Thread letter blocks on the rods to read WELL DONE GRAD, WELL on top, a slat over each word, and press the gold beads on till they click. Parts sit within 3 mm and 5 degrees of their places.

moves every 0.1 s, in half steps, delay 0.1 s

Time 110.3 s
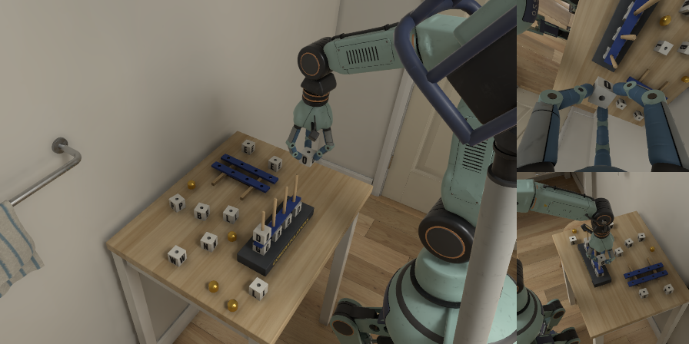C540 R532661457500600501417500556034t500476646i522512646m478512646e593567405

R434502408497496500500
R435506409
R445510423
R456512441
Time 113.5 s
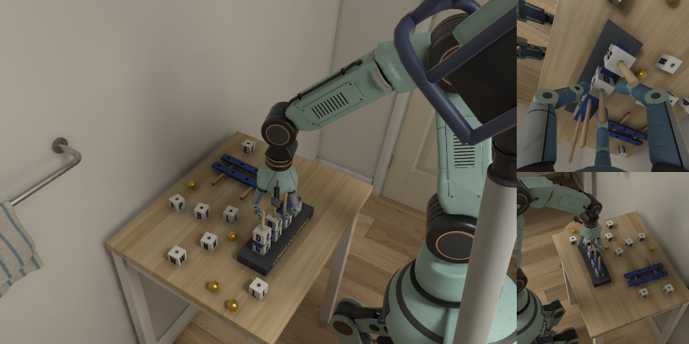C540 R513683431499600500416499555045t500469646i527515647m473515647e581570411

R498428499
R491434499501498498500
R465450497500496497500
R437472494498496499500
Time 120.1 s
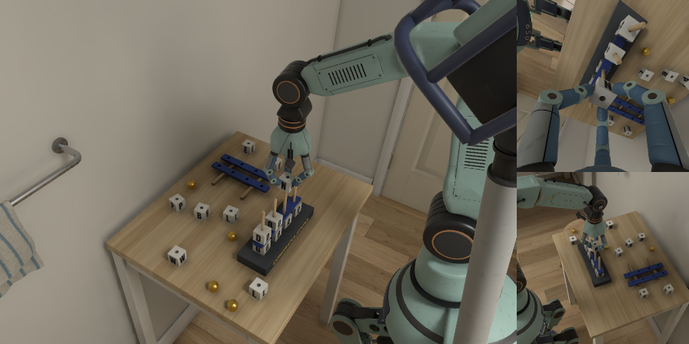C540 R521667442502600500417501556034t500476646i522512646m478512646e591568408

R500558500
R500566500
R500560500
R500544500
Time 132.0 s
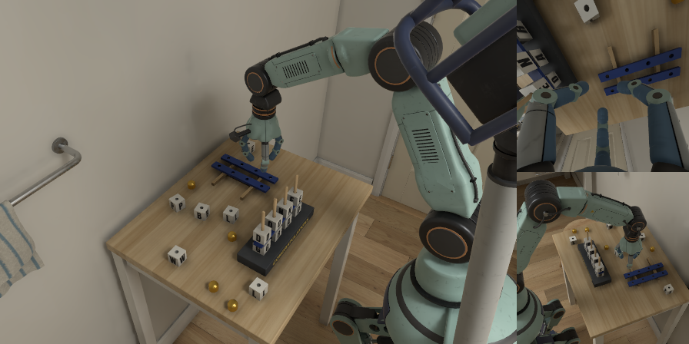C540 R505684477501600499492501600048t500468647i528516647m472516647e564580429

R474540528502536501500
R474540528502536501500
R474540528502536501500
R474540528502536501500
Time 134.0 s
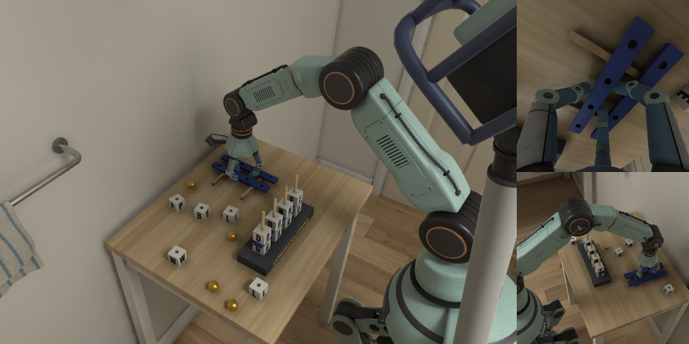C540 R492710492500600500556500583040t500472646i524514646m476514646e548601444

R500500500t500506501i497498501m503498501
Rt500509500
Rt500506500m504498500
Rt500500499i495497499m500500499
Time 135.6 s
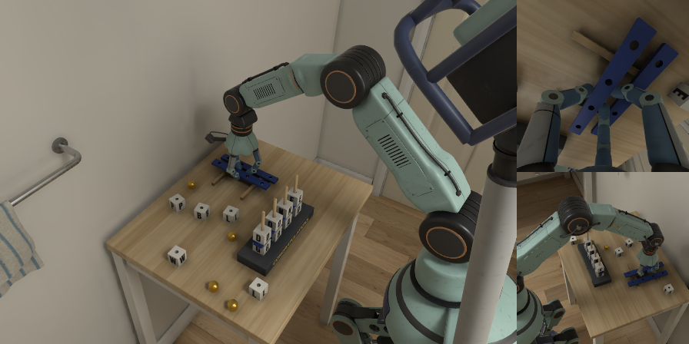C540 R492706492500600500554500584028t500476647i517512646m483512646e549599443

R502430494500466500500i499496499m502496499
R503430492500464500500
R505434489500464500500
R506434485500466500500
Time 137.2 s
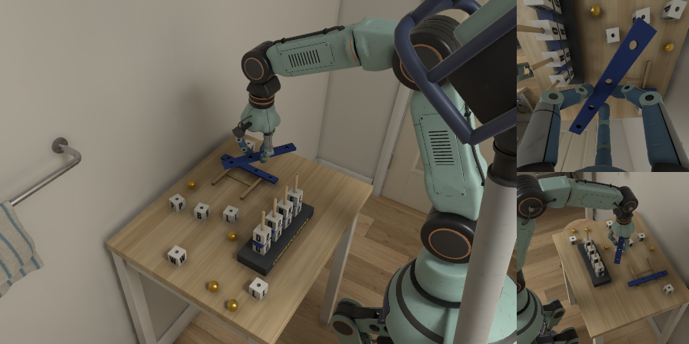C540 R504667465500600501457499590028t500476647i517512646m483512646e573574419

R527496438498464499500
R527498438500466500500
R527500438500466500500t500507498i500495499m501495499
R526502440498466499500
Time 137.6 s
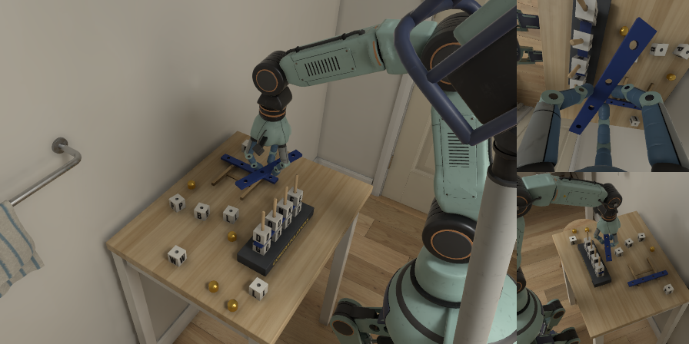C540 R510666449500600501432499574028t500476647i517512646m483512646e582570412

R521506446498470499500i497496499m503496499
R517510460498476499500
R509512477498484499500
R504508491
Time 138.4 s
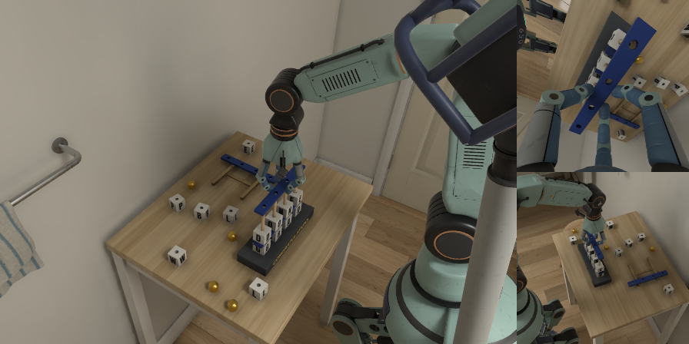C540 R516669437500600500416500554028t500476647i517512646m483512646e589568409

R500504500498500499500
R498510499496502495500
R498518499495502494500
R500524500
R500530500
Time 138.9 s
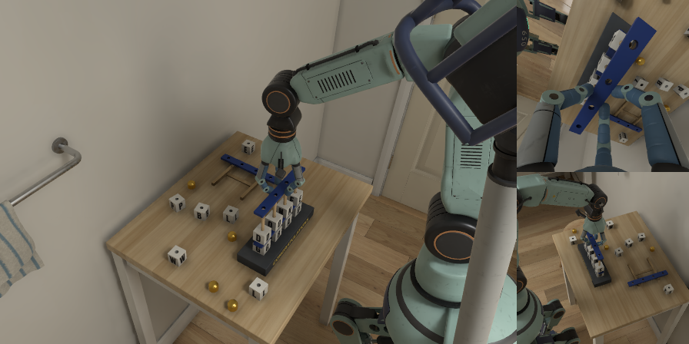C540 R516670437502600499416503554028t500476647i517512646m483512646e586569410

R500540500
R500546500
R500544500
R500534500
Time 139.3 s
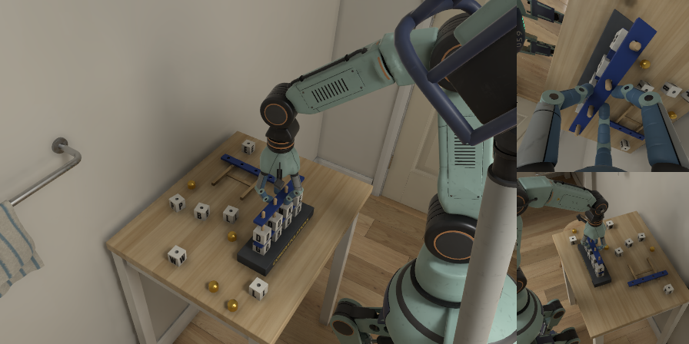C540 R516679437503600497416504554027t500476647i517512646m484512646e582570411

R500524500
R500516500t500503499i499498499m501498499
R500508500t500501500i499500500m501500500
Rt500498500i502501500m498501500
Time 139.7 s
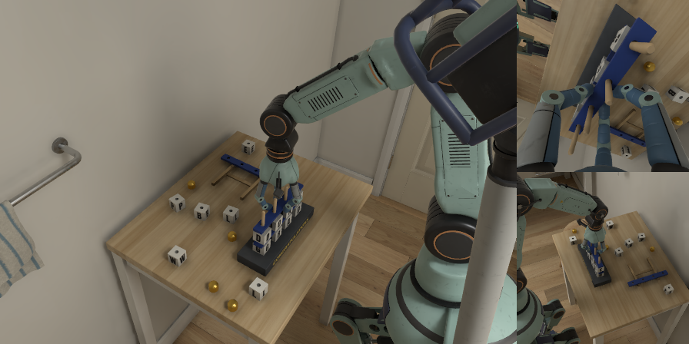C540 R516685437503600497416504555027t500476647i517512646m484512646e579571412

R500500500t500496500i504502500m496502500
Rt500495500i505502500m495502500
Rt500497500m496502500
Rt500499499i503500500m496501500
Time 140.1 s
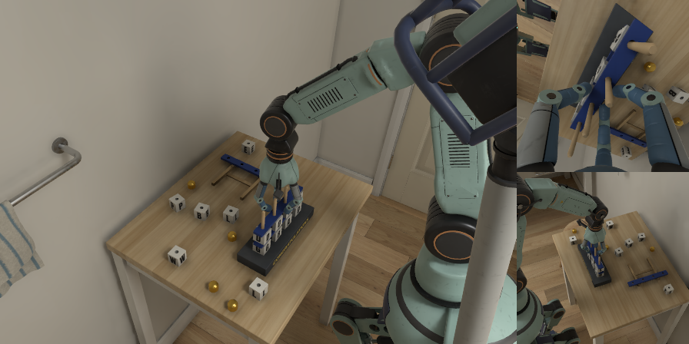C540 R516685437503600497416504555035t500472648i520514646m481514646e579571413

R500494500t500501499i503500500m497500500
R500484500i502499500
R500464500t500496500i506502501m494502501
R500442500
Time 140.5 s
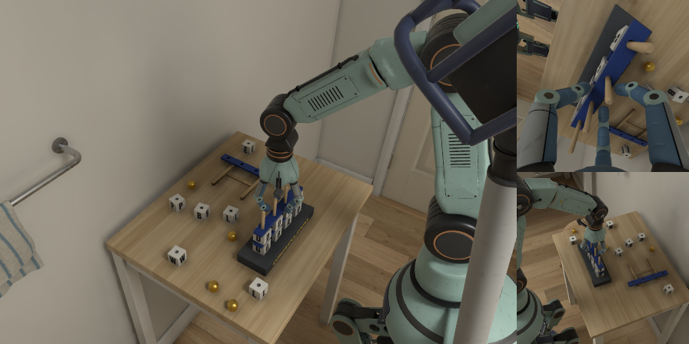C540 R516683437503600497416504555040t500471647i523514646m477515646e580570412

R497432498
R491432496i502501500
R468448489501498498500m499500500
R438472480
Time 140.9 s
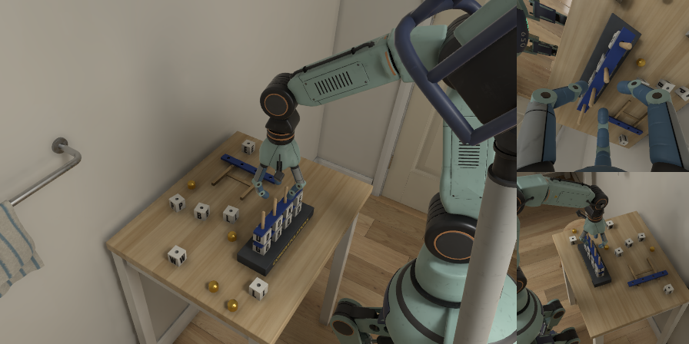C540 R515672437503600498416504555049t500467647i528516647m472517647e586569410

R415498471502498501500
R407522468500498503500
R409540469500498503500
R412552471500498503500
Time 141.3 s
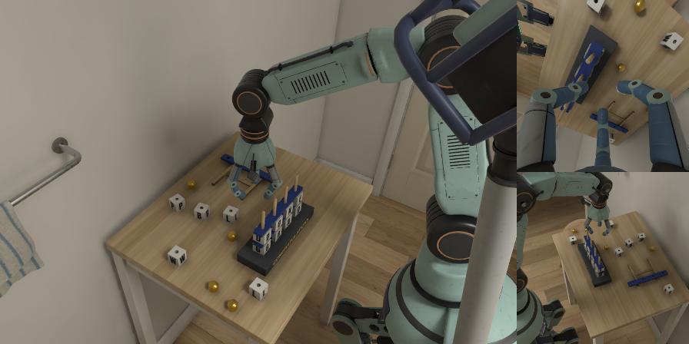C540 R499668431503600499415503553050t500467647i528517647m472517647e575572412

R416560473500496503500
R418564473
R420568474500498503500
R420568474500498503500
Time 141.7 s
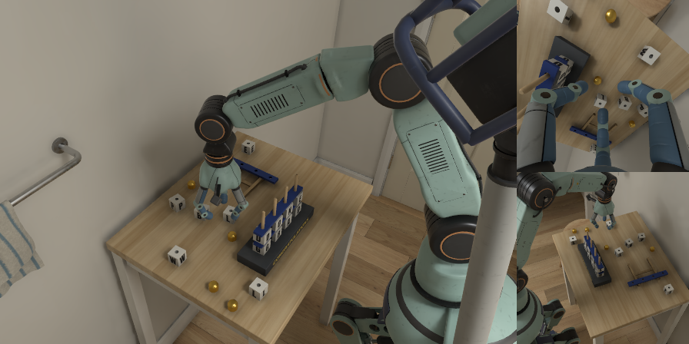C540 R483679426503600499414502551050t500467647i528517647m472517647e557581414

R423566474499496504500
R427564474
R435558478500498503500
R447546484
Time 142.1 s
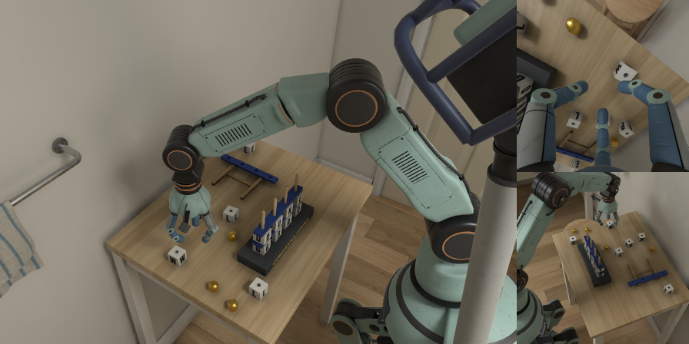C540 R464695419501600499413502550050t500467647i528517647m472517647e541593413

R464532489
R480518493500500503500
R490510497
R496504499
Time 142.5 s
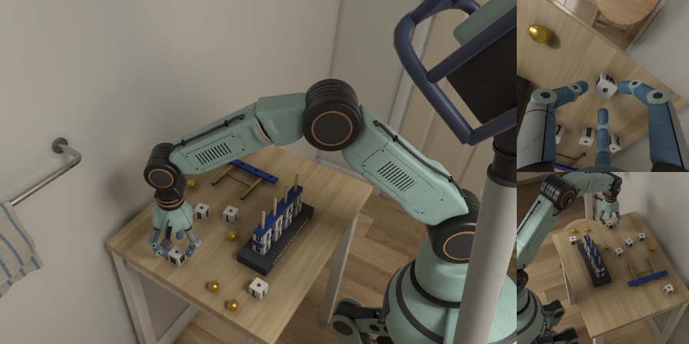C540 R455702416501600500413501549050t500467647i528517647m472517647e533601412

hold
hold
R500510500500502500500
R500520500500504500500t500502500i499499500m501499500
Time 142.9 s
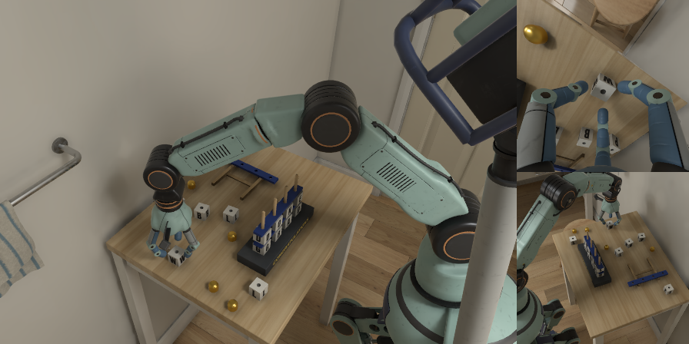C540 R455703416500600500413500549050t500467647i528517647m472517647e533602412

R502524501t500504499i495497499m505497499
R502518501t500504500i496498500m504498500
R500510500t500504499i495497499m505497499
Rt500499500i500499500m500499500
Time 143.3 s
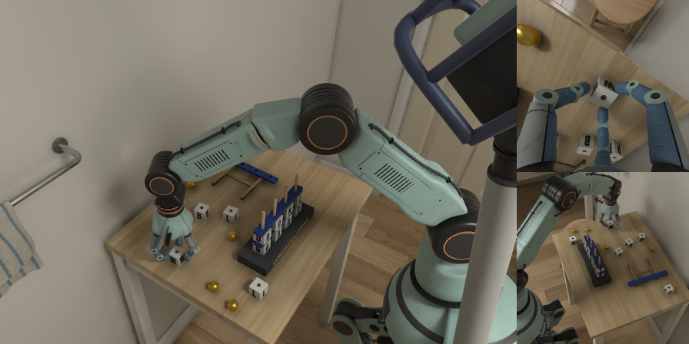C540 R455707416500600500414500551042t500471646i525515647m475515647e532603412

Rt500500501
Rt500504500i496498500m504498500
Rt500505500i496498500m504498500
Rt500506500i496498500m504498500
Rt500501499i498499499m502499499
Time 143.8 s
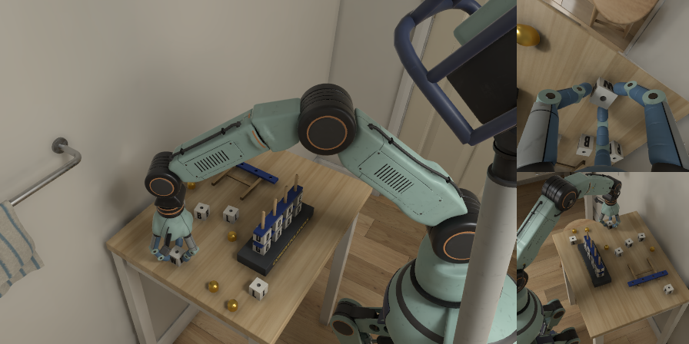C540 R455707416500600500414500551037t500473647i523513646m477513647e532604412

Rt500502499i496498498m504498498
Rt500501499
hold
Ri496499499m504499499
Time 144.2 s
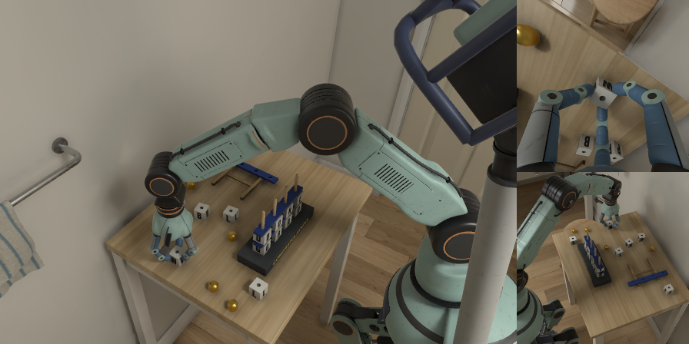C540 R455707416500600500414500551033t500476646i522511646m478512646e532604412

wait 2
R500488500
R501472498
R503448500
R507428500
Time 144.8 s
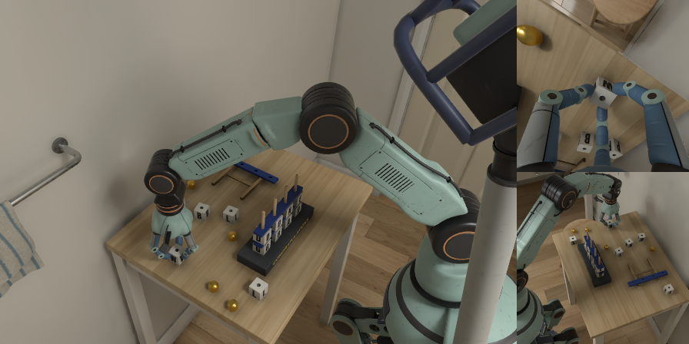C540 R455704416500600500414500551033t500476646i522511646m478512646e533602412

R519410501500502500500
R530402502
R546406504500502500500
R563412506
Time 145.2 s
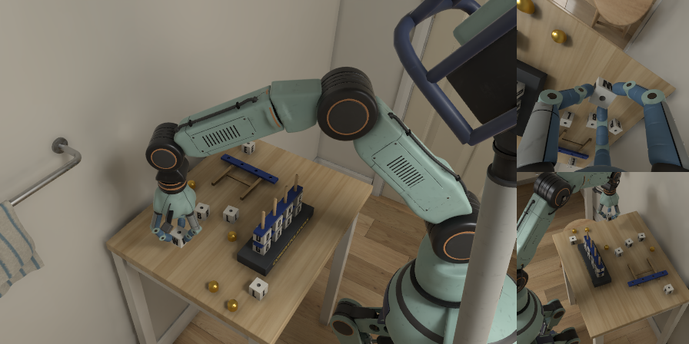C540 R459686416500600500414500551033t500476646i522511646m478512646e540593411

R580426506
R587438506500502497500
R594450506
R599460507i496500499
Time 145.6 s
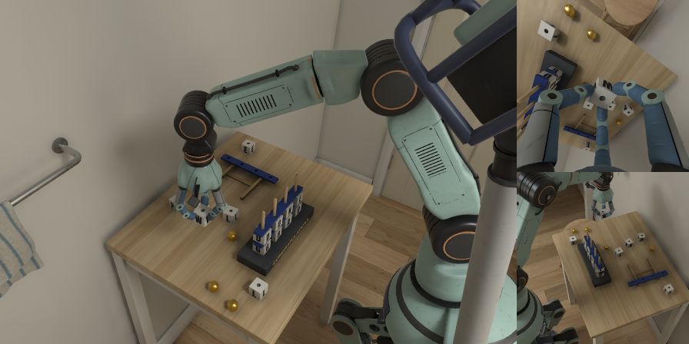C540 R475670418499600500415499552033t500476646i522511646m478512646e558580411

R601470507500502500500
R599478507
R584490507500502497500
R563500506
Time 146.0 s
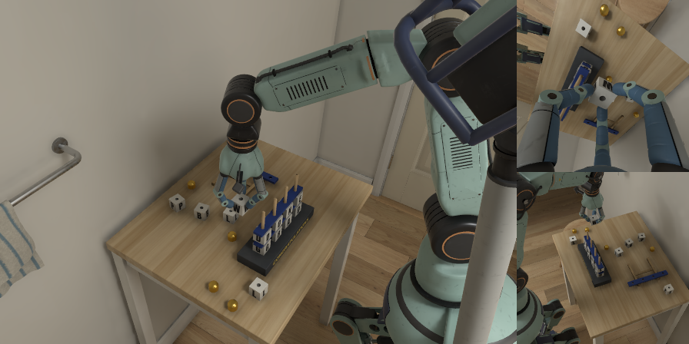C540 R496663419499600500415499553034t500476646i522512646m477512646e578571410

R539504504i497499499
R522504501m504500499
R509502501
hold
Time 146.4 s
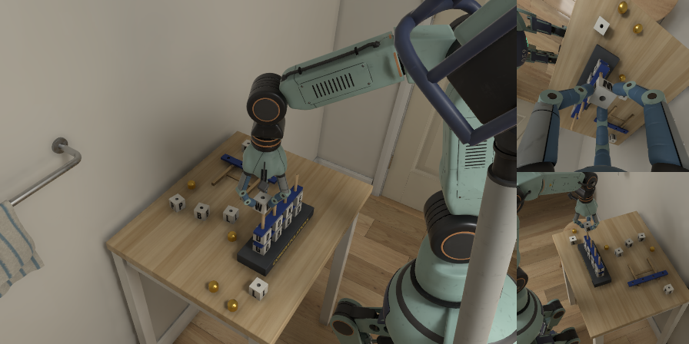C540 R506663420500600500416500554034t500476646i522512646m477512646e586569409

Ri496499499m504499499
hold
R501502498
R501508498
R501514498500502500500
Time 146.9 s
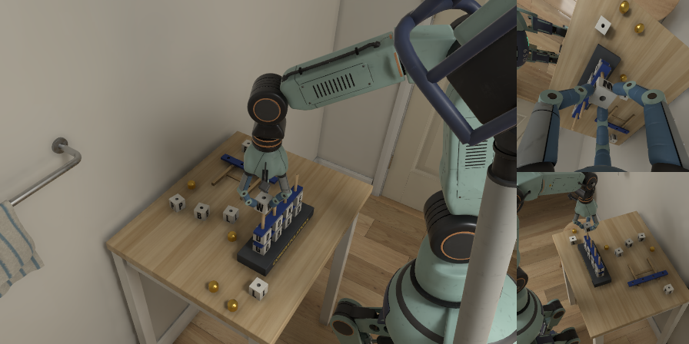C540 R506663420500600500416500554034t500476646i522512646m478512646e587569409

R500520500
R500526500
R500536500
R500544500
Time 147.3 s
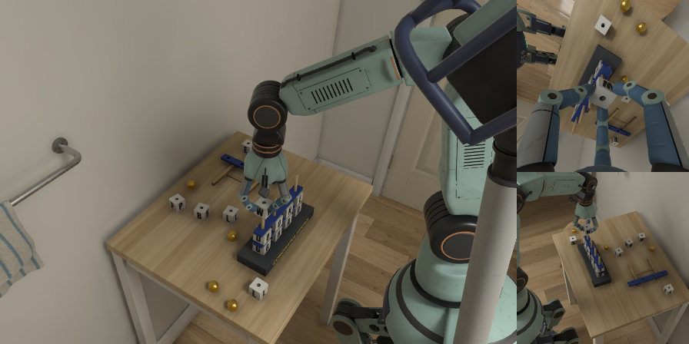C540 R507667420500600500416500555034t500476646i522512646m478512646e585569409

R500542500
R500538500
R500528500
R500520500i497499499m503499499
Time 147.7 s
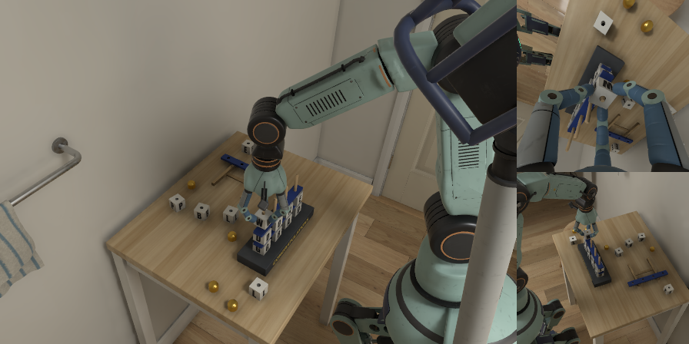C540 R507676420500600500416500555034t500476646i522512646m478512646e581570410

R500508500i499500500m501500500
R500504500t500499500i501501500m499501500
Rt500497500i503502500m497502500
hold
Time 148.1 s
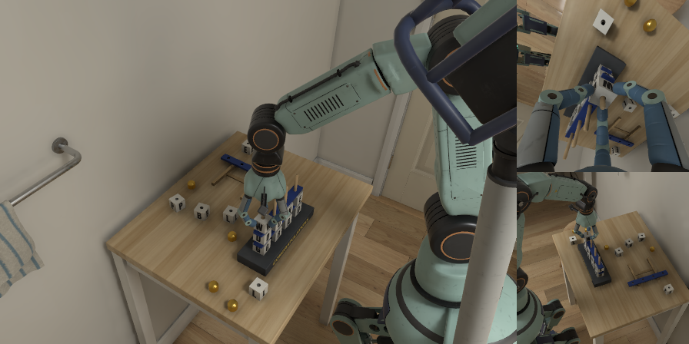C540 R507679420500600500416500555035t500476646i523512647m477512647e580570410

hold
Rt500498500i500501500
R500498500t500498500
R500488500
R500476500t500495500i503502500m497503500
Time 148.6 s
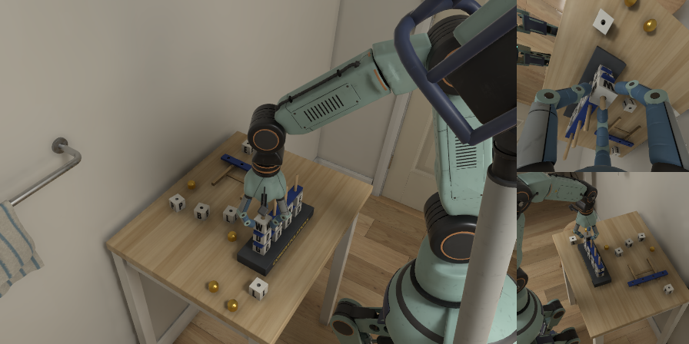C540 R507679420500600500416500555041t500472646i525514646m475514647e580570410

R500460500
R501450506i503502500
R497454528
R495466555t500499501
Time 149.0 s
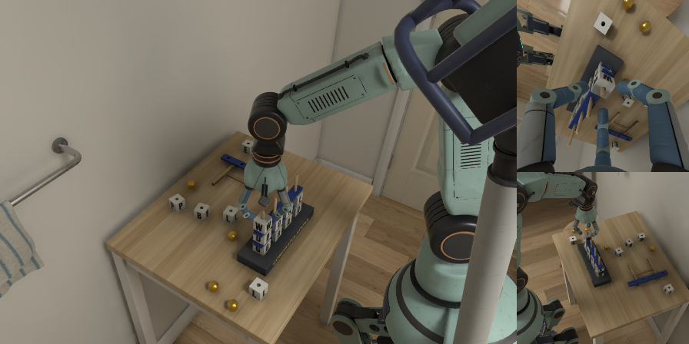C540 R507671420500600500416500555048t500468646i528516646m472516647e584569409

R492478583
R490484599503498500500
R490488606
R490492609
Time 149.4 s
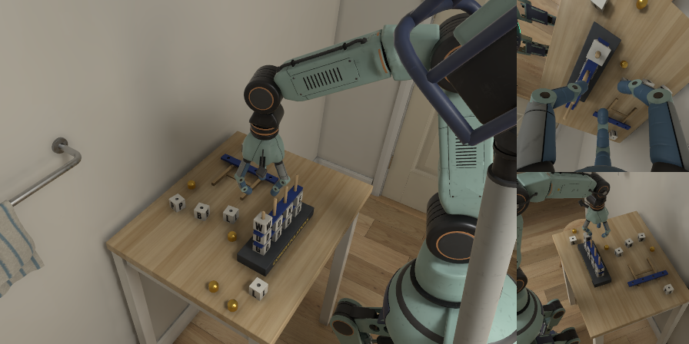C540 R505665436500600500416500554050t500467647i528516647m472517647e582570411

R490496609500498500500
R490498609
R491504607
R490512606
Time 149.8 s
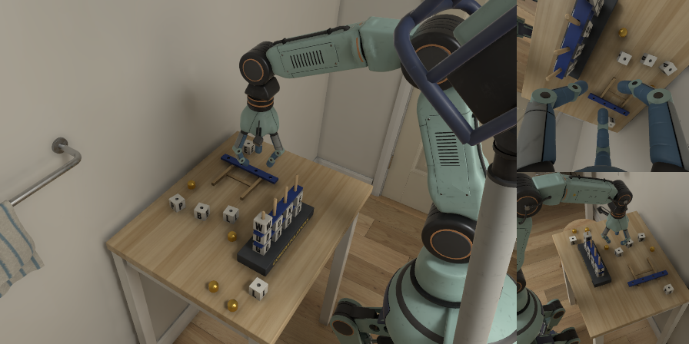C540 R503664460500600499415501553050t500467647i528516647m472517647e573574418

R491524602
R491536602
R491546597
R492554593503498500500
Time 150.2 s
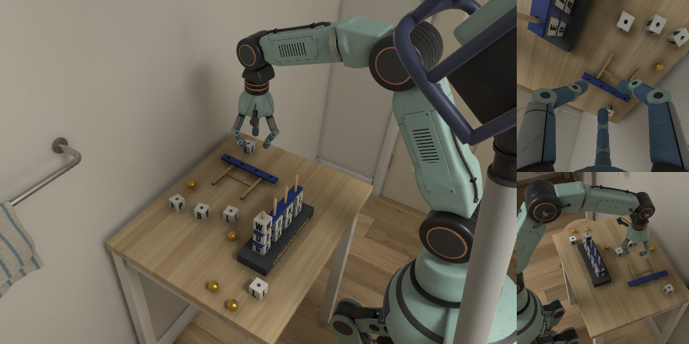C540 R501669482500600499415501553050t500467647i528516647m472517647e564581429

R491562587
R491568585
R490570582
R493570581502498501500
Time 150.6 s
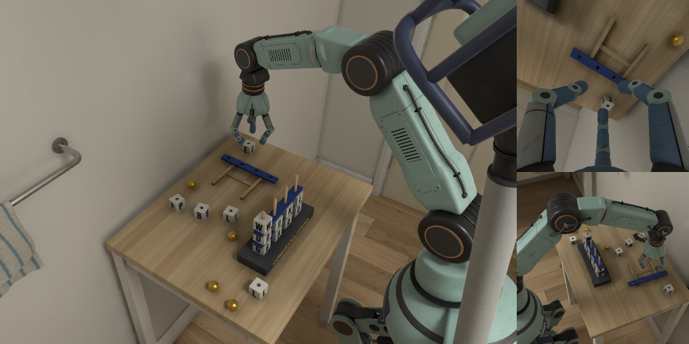C540 R499682502501600499415501552050t500467647i528516647m472517647e556592443

R493568581
R492564576
R494552563
R496540546
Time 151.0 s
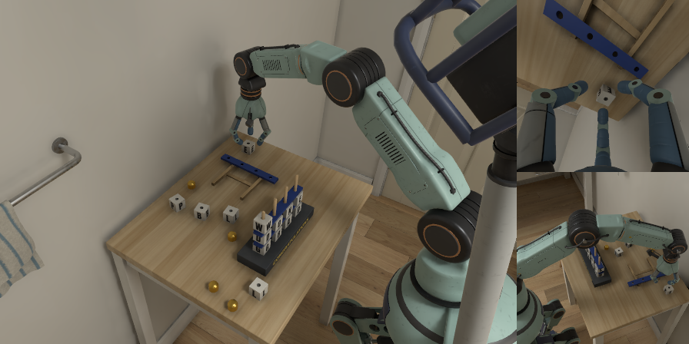C540 R497694517501600499414501552050t500467647i528516647m472517647e551608456

R496524529
R497514518
R498506506
hold
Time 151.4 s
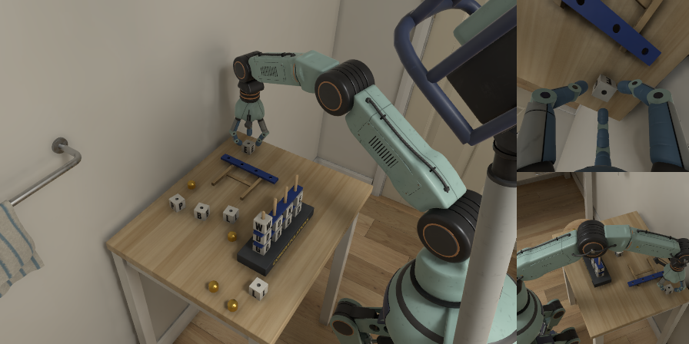C540 R496702527500600500414501552050t500467647i528516647m472517647e549616462

hold
hold
R499510502500498500500
R499520502t500505500i496498500m504498500
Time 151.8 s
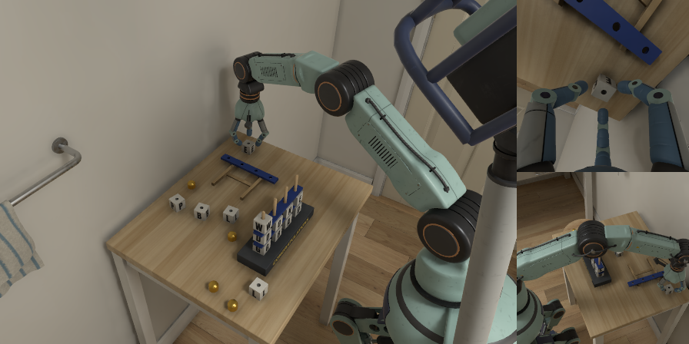C540 R496703527500600500414500552050t500467647i528516647m472517647e549616462

R497522500t500504499i496498499m504497499
R497518500t500504500i497498500m503498500
Rt500504499i497498499m503498499
Rt500501500i501500500m499500500
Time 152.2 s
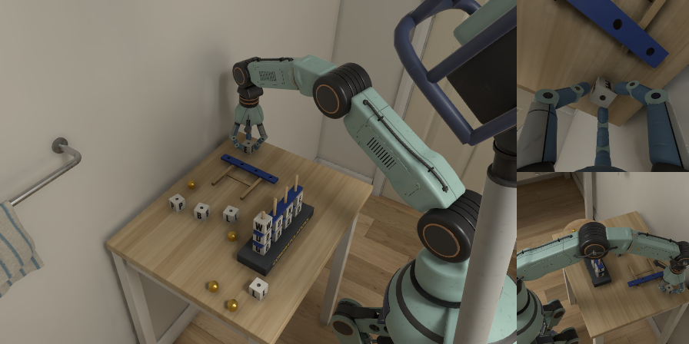C540 R496707527500600500414500551042t500471646i525515646m475515646e548618462

Rt500503499i496498499m504498499
Rt500504501i497499501m503498501
hold
Rt500504501i502501501m498501501
Rt500501499i497498499m503499499
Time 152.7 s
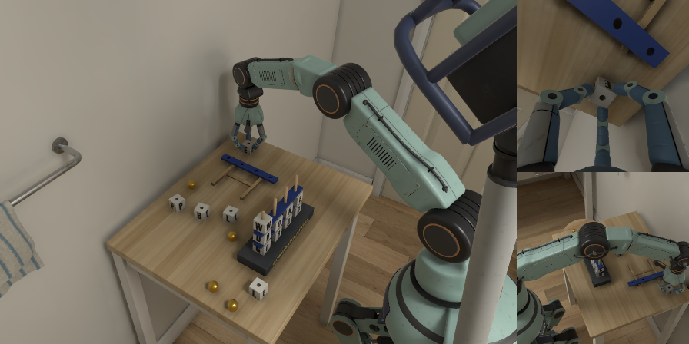C540 R496707527500600500414500551036t500475647i523513646m477513646e548618462

Rt500501498i496498498m504498498
Rt500503498i493496498m507496498
hold
Rm506498499
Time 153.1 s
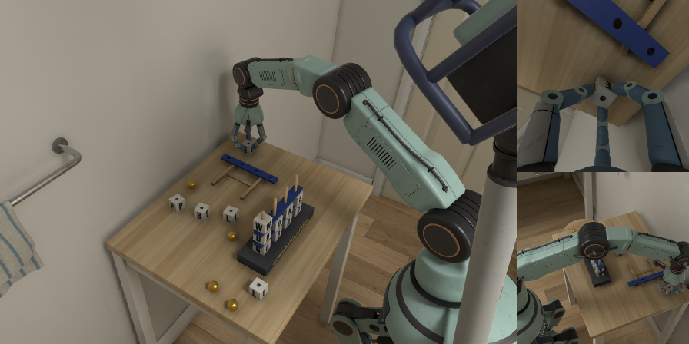C540 R496707527500600500414500551033t500477646i522512646m478512646e548618462

hold
hold
R500488500
R501472498
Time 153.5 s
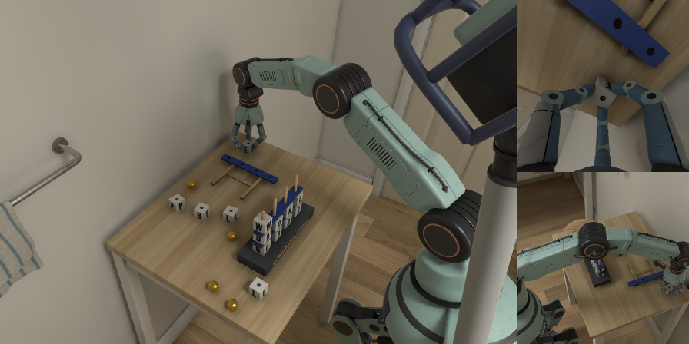C540 R496707527500600500414500551032t500478646i522512647m478512647e548618462

R503448492
R504428481
R508418459
R512422435500502500500
